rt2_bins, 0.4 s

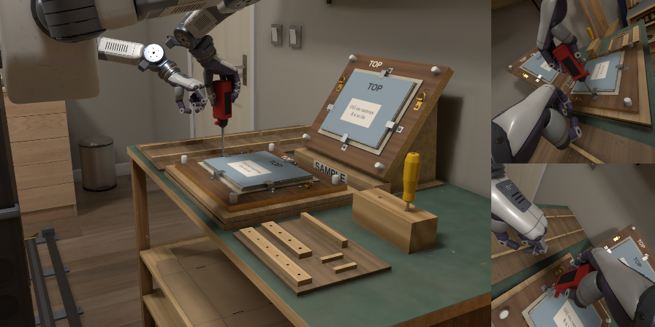R 503 153 222, 3 -8 -100, 91 42 -1, 35, tips 14 21 124, 22 71 125, 3 72 125, -12 72 121, -27 68 110. L 469 270 161, 9 -24 -97, -63 74 -24, 5, tips 17 -33 106, 18 -61 108, 6 -43 74, -9 -40 65, -22 -39 59. Base. Camera -81 -1177 493, 43 85 -30, 89 -45 0

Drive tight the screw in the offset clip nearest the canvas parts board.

0 128 128 126 128 128 128 201 128 128 128 128 128 128 128 128 128 128 128 128 128 128 128 128 128 128 128 128 128 243 128 128 128 128 128 128 128 128 128 128 128 128 128 128 128 128 128 128
